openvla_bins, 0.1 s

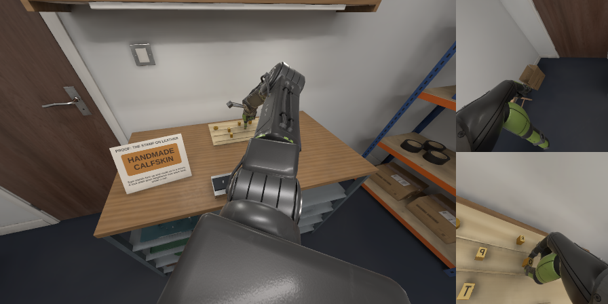R 105 -161 909, 0 72 69, 13 -69 72, 5, tips 15 33 124, 16 61 125, 6 44 63, -10 42 56, -22 41 51. L -429 345 -94, 0 74 67, 94 23 -25, 96, tips 15 12 123, 21 -106 124, 4 -106 125, -13 -107 122, -28 -104 102. Base. Head -70 42. Camera 536, 0 -74 -67

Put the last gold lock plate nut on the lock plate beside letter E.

128 129 129 128 128 128 0 128 128 128 128 128 128 128 128 128 128 128 128 128 128 128 128 128 128 128 128 128 255 128 128 128 128 128 128 128 128 128 128 128 128 128 128 128 128 128 128 128 128
